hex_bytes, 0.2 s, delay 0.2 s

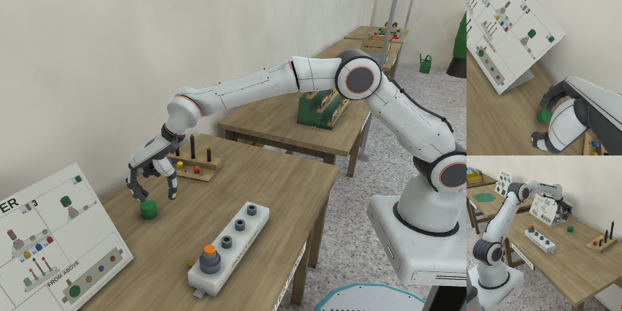R -219 573 814, 11 99 2, -98 11 14, 66, tips 21 23 177, 34 110 178, 9 110 178, -14 57 94, -30 55 85. Base. Camera 697, 0 48 88, 100 -1 0

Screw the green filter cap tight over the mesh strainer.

72D90F8AB86F82A7ED84D800800800800800800800800800800800800800800800800800800
